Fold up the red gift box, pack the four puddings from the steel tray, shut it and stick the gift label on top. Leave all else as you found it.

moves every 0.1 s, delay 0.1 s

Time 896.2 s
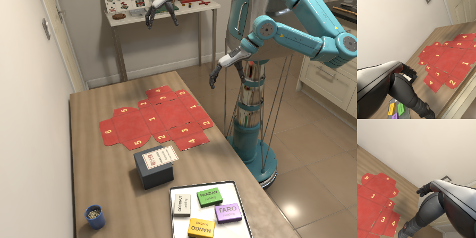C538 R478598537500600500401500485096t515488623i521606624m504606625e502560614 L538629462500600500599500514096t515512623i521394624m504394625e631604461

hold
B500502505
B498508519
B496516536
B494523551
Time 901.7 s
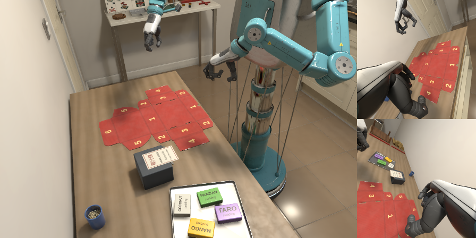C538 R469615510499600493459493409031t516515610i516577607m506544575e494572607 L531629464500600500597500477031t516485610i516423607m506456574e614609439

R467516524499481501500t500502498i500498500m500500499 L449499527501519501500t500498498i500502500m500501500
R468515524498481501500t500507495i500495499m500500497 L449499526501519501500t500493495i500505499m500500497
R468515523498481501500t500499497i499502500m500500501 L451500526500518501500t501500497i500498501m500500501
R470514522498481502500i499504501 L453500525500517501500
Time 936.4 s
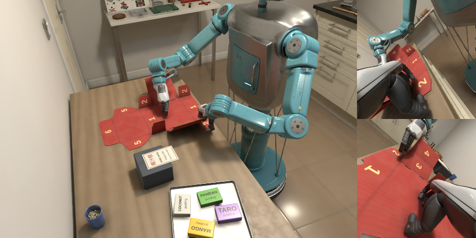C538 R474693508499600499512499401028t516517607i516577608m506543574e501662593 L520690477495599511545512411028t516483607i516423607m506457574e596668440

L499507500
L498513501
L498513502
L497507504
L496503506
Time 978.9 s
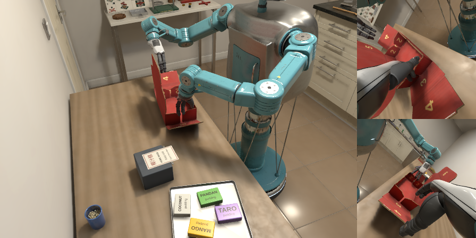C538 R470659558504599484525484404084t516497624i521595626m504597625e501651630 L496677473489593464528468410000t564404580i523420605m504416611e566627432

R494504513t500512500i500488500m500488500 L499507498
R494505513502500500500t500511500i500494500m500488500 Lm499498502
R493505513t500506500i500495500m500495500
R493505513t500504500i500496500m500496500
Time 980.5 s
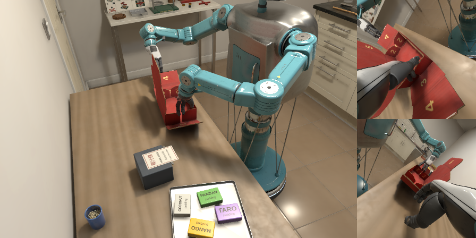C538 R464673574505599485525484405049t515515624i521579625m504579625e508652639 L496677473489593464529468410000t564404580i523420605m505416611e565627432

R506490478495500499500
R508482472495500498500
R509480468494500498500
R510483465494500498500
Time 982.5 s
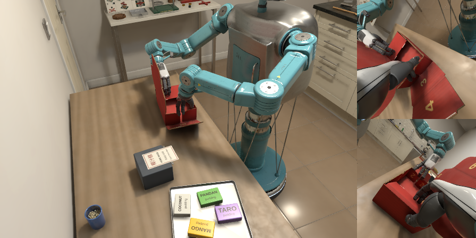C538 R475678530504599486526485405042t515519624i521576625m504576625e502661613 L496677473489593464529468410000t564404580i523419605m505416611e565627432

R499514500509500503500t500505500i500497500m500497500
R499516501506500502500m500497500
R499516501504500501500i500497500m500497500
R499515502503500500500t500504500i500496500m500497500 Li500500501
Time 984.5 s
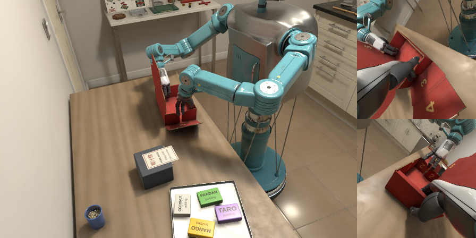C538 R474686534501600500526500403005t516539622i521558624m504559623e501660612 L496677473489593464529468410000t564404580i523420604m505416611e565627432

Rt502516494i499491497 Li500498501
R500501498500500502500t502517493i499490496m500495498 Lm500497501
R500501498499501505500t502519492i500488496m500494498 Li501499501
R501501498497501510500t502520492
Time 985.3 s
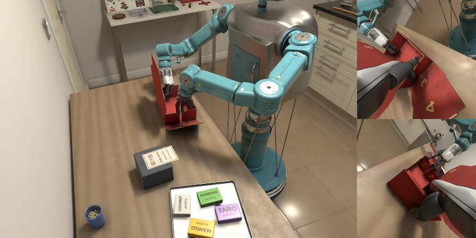C538 R474687534478597495525501403004t515539622i521557624m504558625e505662619 L495677473489593464529468410000t564404580i523420605m505415611e565627432

R503502500492500526500t502522491
R503502500492500525500t502520492i498489496
R503502500493499524500t502519492i498490496m500493496 Lm500498501
R502503500493499522500t503523489i498488495m500492496
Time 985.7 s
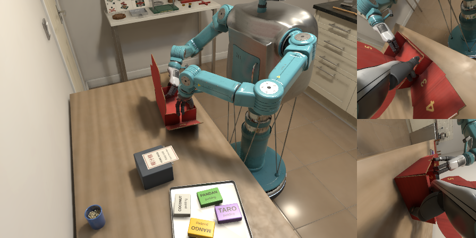C538 R474686534444582486524500403004t515539623i522557624m505558625e513666628 L495677472490593464529468410000t564404580i523420605m505416611e565627432

R502503500494500520500t503524489i499487495m500491496
R501506500495500516500t503526489i500486495
R501511500497500510500t500526488m500491496
R500518500499499507500t500526488i499485494
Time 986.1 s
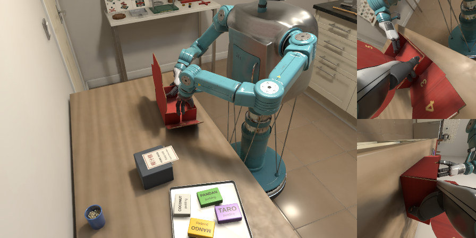C538 R475686534425563481524500403004t519537624i521556624m505556624e521670632 L496677473489593464529468410000t564404580i523420605m505417610e566627432

R500522500 L499509498m499497502
R500523501 Li500499500
Lm499497502
hold
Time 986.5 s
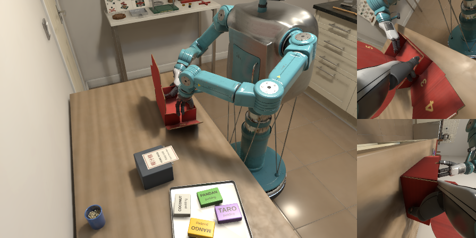C538 R475686533427566482524500403004t518536624i520555624m504555624e521669632 L495677472489593464529468410000t564404580i523420605m505416611e565627432

hold
Rt501520492i500490496m500495498
Rt500506498i500497499m500499499 Lm500497502
Rt500499500i500501500m500501500
Rt500499500i500502500
Rt500499500i500502500m500502500 Li501499501
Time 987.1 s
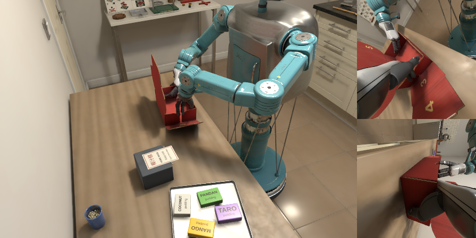C538 R475687533427566482524500403006t518534624i520555624m504556624e521669632 L496677472489593464529468410000t564404580i523420605m505416611e565627432

Ri500502500m500502500
Ri499500500
Rt501502499i500499500
R498520503i500499500 L500502498
R499515501498500508500t501503499e519510504 L501484497
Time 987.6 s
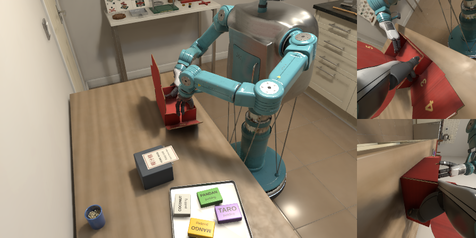C538 R475687533426565481525500403011t517532625i520557624m504558624e521670631 L496677472489593464529468410000t564404580i523419605m505416611e565627432

R499511500 L501465493500500498500i501500500
Rt501503499 L501459482507500498500m500501499
Rt500503499 L502468470513501497500i499501499m500502498
Rt500503499 L502480463517501496500e511494492
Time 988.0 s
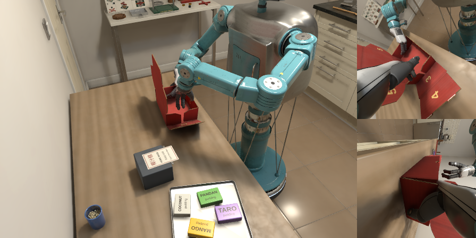C538 R475686532425564481524500403010t518532624i520556624m504558624e522671631 L496665467492595469528472408000t564404580i524419605m505414612e566622430

L501486462518501496500
Rt499503499 L501487462518501496500
Rt499503499 L501489466516501496500
L500494480510501497500
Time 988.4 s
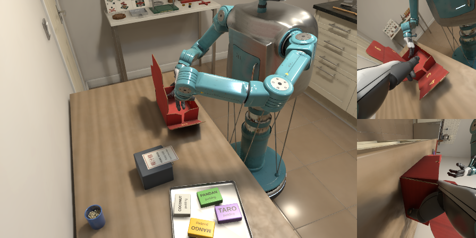C538 R475686532425563481525500403009t518533624i520556624m504558624e522671631 L497658452498600494525495403000t564404580i523420605m505415611e569621428

L499499493
Rt499504499
hold
hold
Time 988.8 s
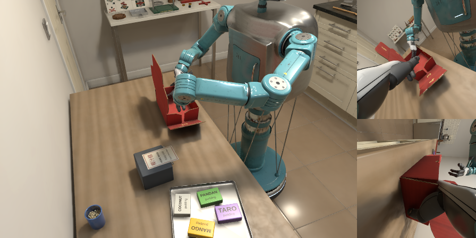C538 R475686532425563481525500403009t518533624i520556624m504558624e522671631 L497657449500600500524500403000t564404580i523420605m505415611e568621429

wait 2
L498501500
hold
Rt499504499
Rt499504498
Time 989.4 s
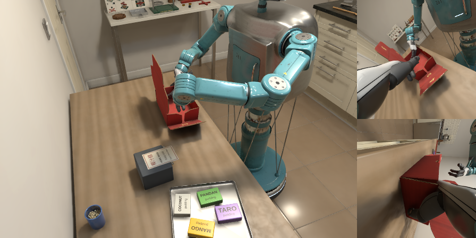C538 R475686532425563481525500403009t518533624i520556624m504558624e523671631 L497657449500600500524500403000t564404580i523420605m505415611e567621429

Rt499505498
hold
Lt503503502i500499503
Lt512525516i500493513m500497504
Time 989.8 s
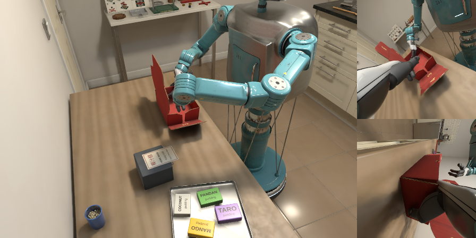C538 R475686532425563481525500403008t518534623i520557624m504558624e523671631 L497657449500600500524500403000t564404580i523420605m505415611e567621429

Lt504556535i499482519m500490510
Lt475583541i499477514m500483512
Ri500500499 Lt447584529i499484506m500483509
Rt500505499 Lt451553512i499494501
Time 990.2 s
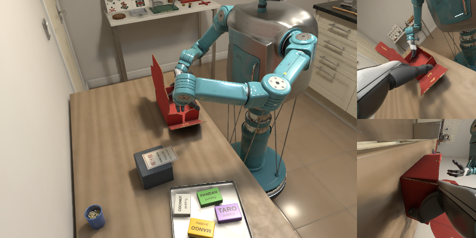C538 R475686532425563481525500403008t518534623i520557624m504558624e523671631 L497657449500600500524500403035t570453612i522401623m504405621e567621429

Lt467529499i499499500m500495502
Ri500499500 Lt486513497
Lt493507498
Rt497501500i501504501m500502501 Lt496503499
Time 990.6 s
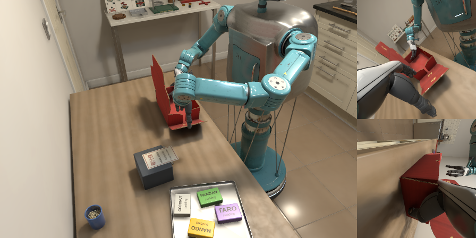C538 R475686532425563481525500403008t518535623i520558624m504559624e523671631 L497657449500600500524500403096t519509624i521394624m504394625e567621429

Rt498503500i501502501m500500501
Rt498506499i501499500m500499500 L500502498t499495501i500510501m500505500
Rt498498501i500501501m500502501 L502504496501499500500t500490502i500515502m500511500
Rt498496501m500502500 L504506495502498501500t500489501i500515501m500511500
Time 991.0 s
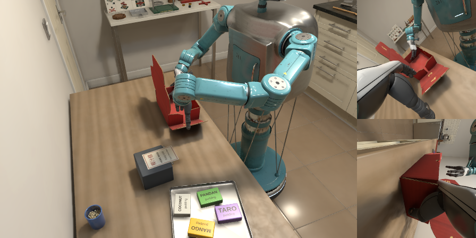C538 R475686532425563481525500403009t516536624i521560625m504559625e523671631 L497657449500600500524500403096t515511623i521397624m504395625e567621429

L505507494502498501500t500488500i500513500m500512500
L504507494502499501500t500490500i500511500m500512500
L504507494502499501500t500490500i500509500m500512500
L504507494502499500500t500489500m500511500
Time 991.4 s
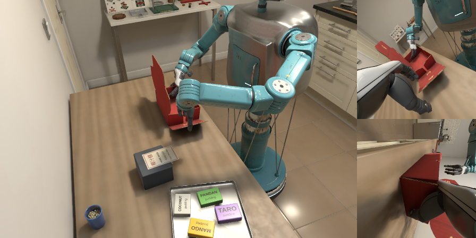C538 R475686532425563480525500403014t515532624i521561625m504561625e523671631 L499660447499600503526503404069t515496625i521415625m505410625e571623427

L505507494502499500500i500503500m500505500
Rt501500500 L504506494502499501500t500498500m500504500
L504506494502499501500t500502500m500501500
L504507495502499500500t500496499i500504499m500503499
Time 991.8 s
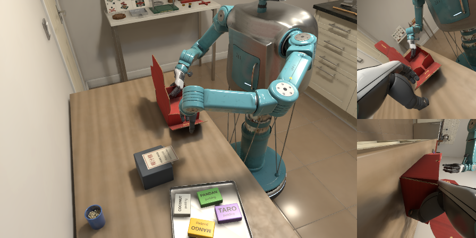C538 R475686532425563480525500403014t515532624i521561625m504561625e523671631 L501662444498600506528506404052t515487625i521421626m505419626e573625426

L504507494502498500500t500499500i501500500m500501500
L505506494502498501500t500497500i500502500m500502500
L505506494502499501500t499500500i500498500m499500500
L503511496503499501500i500499500
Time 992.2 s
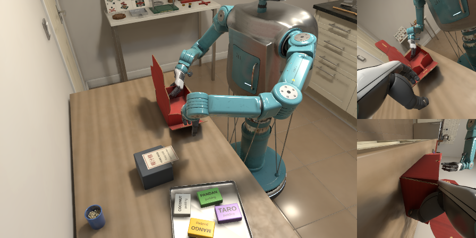C538 R475686532425563480525500403014t515532624i521561625m504561625e523671631 L503665442497600508530509405049t515486625i521422625m505421625e576627425

L500520498504499501500m500499500
L499527501504500501500
L498528504504500501500e500511503
L496520508504500502500
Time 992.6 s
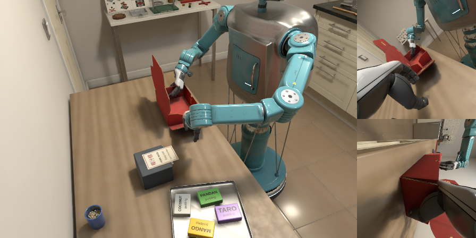C538 R475686532425563481525500403014t515532624i521561625m504561625e523671631 L504670441496599513531514406049t515485624i521421625m504421625e578631425

L495508512504500502500
L492496519505501501500
L489483527505501501500m500495501
L487477533505500502500
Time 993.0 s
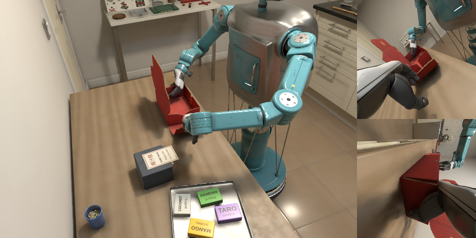C538 R475686532425563480525500403014t515532624i521561625m504561625e523671631 L502676445493598519531520407048t515485624i521421625m504424625e578634426

R498511502 L486477537505500502500m500495501
L485483540506501502500
L483489542506501502500m500497500
L485494539505500501500m500499500e489503507
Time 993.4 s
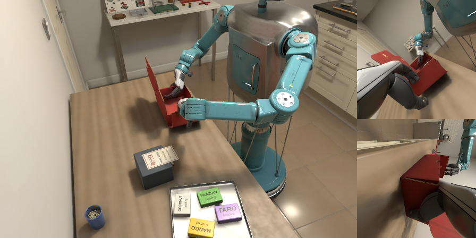C538 R475686532424562481525500403014t515532624i521561625m504561625e523671631 L497666460491596528529530409050t515485624i521421625m504419626e575634427

L488497529504500501500
Rt500501500 L491501522504500502500
L491506522506500502500m499500500
L491510523506500502500m500502500
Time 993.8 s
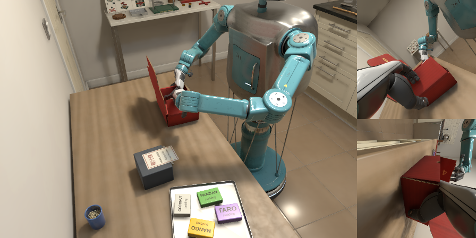C538 R475686532424562480525500403014t515532625i521561625m504561625e523671631 L493665474489593534529536411050t515485624i521421625m504419626e571636430

L490515523505500502500
Rt499501500 L491518521501500501500
L493520517497500499500i500498500
Rt499502499 L495519512492500497500t500499500i500499500m500501500
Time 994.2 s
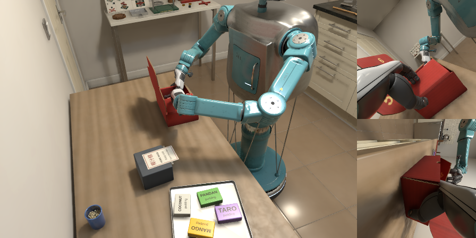C538 R475686532424562481525500403014t515532625i521561625m504561625e523671631 L490670484487591540528542414048t515485624i521422625m504422625e569641434

Rt500502499 L497517507488500495500i500501500m500499500e491490502
L497513504485500494500t501498500i500501500m500500501
L498511503484500494500t501493500i500504500m500502500
L498511502484500494500
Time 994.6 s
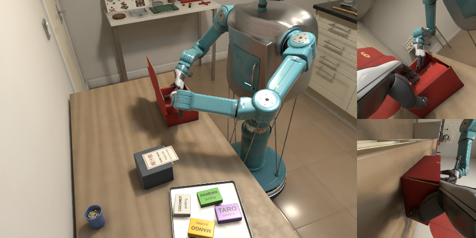C538 R475686532424562481525500403014t515532624i521561625m504561625e523671631 L489676487492596526530527408047t515484624i521422625m504422625e565638436

L499512501486500495500
Rt500502500 L499513500490500496500t500495499i500504500m500504500
L499514499493500497500t500495499
L500515498495500498500t500495499i500504500m500504500
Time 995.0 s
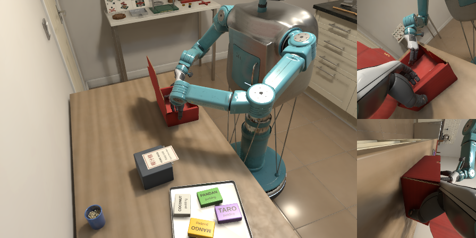C538 R475686532424562481525500403014t515532624i521561625m504561625e523671631 L489680487497600508530508405040t516480624i521425625m504424625e561635438

L500516498496500498500t500495500i500503500m500503500
L500514498t500495500i500504500m500503500
L500508497t500494499i500504499m500503500
Rt501502499 L501503496t500493499i500506499m500504500
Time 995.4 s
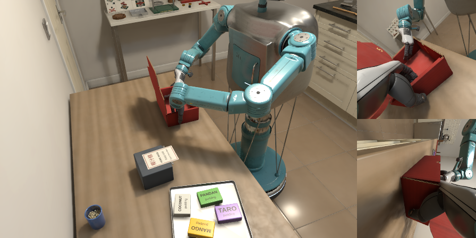C538 R475686532424562481525500403014t515532625i521561625m504561625e523671631 L489687486500600500530500405031t516475624i521429625m504429625e560636439

L501500496t500492499i500506499m500504500
L500499496t500493499i500506499m500504499
L500498496t500492498i499508498m500506498
L500498496t500492498i499509498m500507498
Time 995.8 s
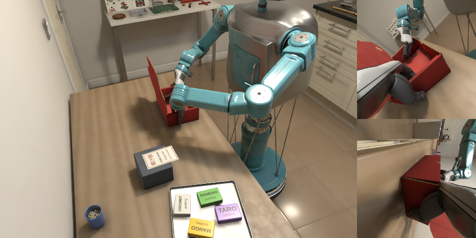C538 R475686532424562481525500403013t515533624i521561625m504561625e523671631 L490687484500600500530500405024t516470623i521432625m504431625e561636439

Rt500502500 Lt500491498i499510498
Li500511498m500508498
Rt500501500 Lt500490497i500512497
Rt500501500 Lt500489497
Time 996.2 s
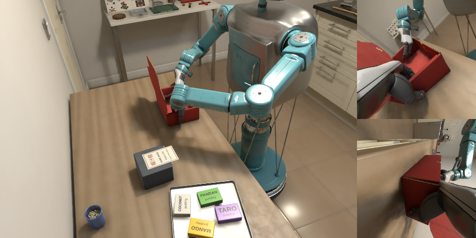C538 R475686532424562480525500403013t515533624i521561625m504561625e523671631 L490687484500600501530501405022t516469623i521432625m504432625e561636438

Lt500488496i499512496m500508497
Lt500487496i499513496
Lt500486496i499513496m500509497
Lt501484495i499515496m500510497
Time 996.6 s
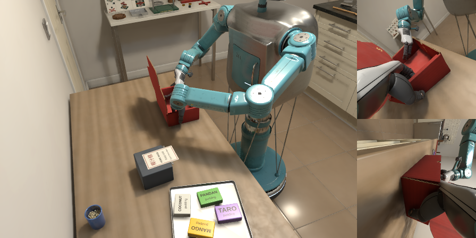C538 R475686532424562480525500403013t515533624i521561625m504561625e523671631 L490686484500600501530501405020t516468623i521433625m504433625e561636438

Rt500501500
Lt501483494i499514496m501509497
Rt500501500 Lt501482493i500513495m501508497
Lt502482493i500513495m501508497
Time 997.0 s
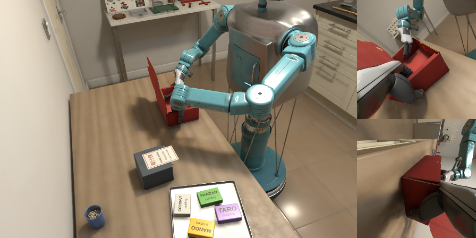C538 R475686532424562480525500403013t515533625i521561625m504561625e523671631 L490687483500600500530500405012t516465623i521438624m504437624e562636438

Lt502482494i500512496
L499499502500500500500t502483494
Li499511496m500505498
L499500502t502481492i499512495m500506498
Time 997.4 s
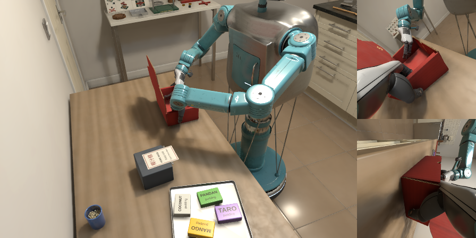C538 R475686532424562480525500403014t515532625i521561625m504561625e523671632 L490686483500600500531500405004t515462622i521443623m505442623e562635438

Rt500502499 Lt503479492i499514495m500508498
L499501502499500503500t503479491
L500501503498499506500t503478491m500508497
L502501503495499513500
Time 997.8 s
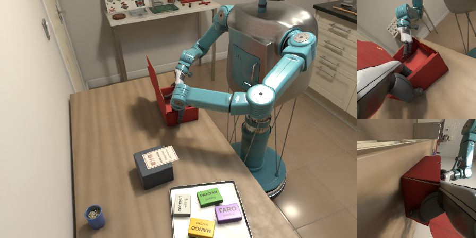C538 R475686532424562480525500403014t515532624i521561625m504561625e523671632 L490687483499600499531500405004t515462623i521443624m505442624e562636438

L503500504493500519500t503479491e523500482
L503500504492500523500t503480492i500511495m500507497
L503500503491500524500t503481493i500510496m500506497
L503501503491500525500t502482493
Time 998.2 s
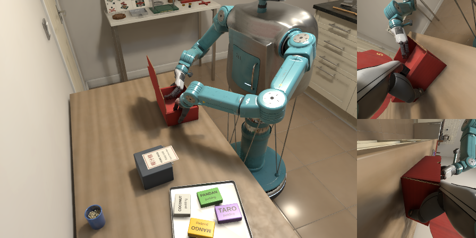C538 R475686532424562480525500403014t515532624i521561625m504561625e523671631 L490687483470595490532500405004t515463623i521444624m505443624e570636431

Rt500503499 L503501503491501525500t502483493i499508497m500505497
L503502503491501524500t502484493
L502503503491500523500t502480492i499509496m500506497
L502503502492500522500t503477490i499511495m500507497
